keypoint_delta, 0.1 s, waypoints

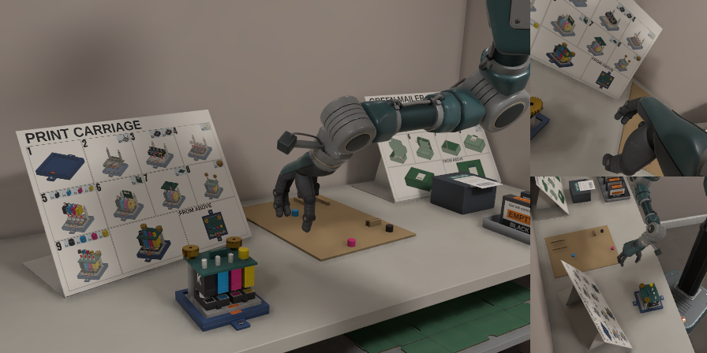R 58 336 955, -5 100 5, -50 -6 87, 60, tips 15 9 124, 24 84 126, 6 84 125, -10 40 66, -22 39 60. Base. Camera 445, 0 26 97, 100 -1 0

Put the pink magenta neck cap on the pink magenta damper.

R526509518495502504491495511t500500500i500500500m500500500r500500500l500500500 B500500500
